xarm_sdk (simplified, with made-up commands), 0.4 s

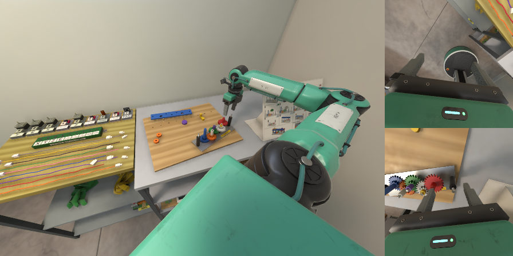R 378 -643 135, 0 0 -100, -7 -100 0, 66. L 533 299 267, 0 0 -100, 0 -100 0, 110. Base. Head -46 44. Camera 110 -60 580, 50 -51 -70, -72 -70 0
right.set_servo_cartesian([378.5, -643.1, 134.5, -179.8, -0.1, -4.1])
right.set_gripper_position(509)
left.set_servo_cartesian([533.4, 298.8, 267.5, -179.9, 0.1, 0.0])
left.set_gripper_position(850)
base.move(0.0, 0.0, 0.0)
head.move(-45.7, 44.0)

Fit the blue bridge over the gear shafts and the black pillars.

right.set_servo_cartesian([468.0, -596.7, 126.4, -179.7, 0.1, 12.6])
left.set_servo_cartesian([534.7, 298.7, 266.7, -180.0, 0.1, 0.0])
